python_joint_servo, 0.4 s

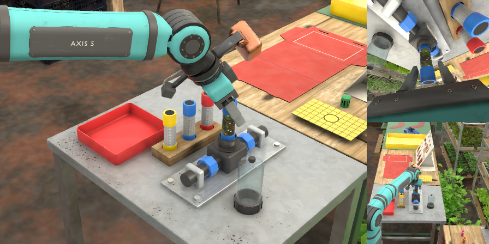R joints 12 -11 111 0 50 0, 643 -120 139, 50 -10 -86, 20 98 0, 50. Camera 24 -880 762, 45 70 -55, 84 -54 1
arm.servo_j([0.205, -0.193, 1.934, 0.007, 0.865, -0.005])
arm.gripper.move(0.050)

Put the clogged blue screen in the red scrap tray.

arm.servo_j([0.206, -0.193, 1.933, 0.007, 0.868, -0.007])
arm.gripper.move(0.022)
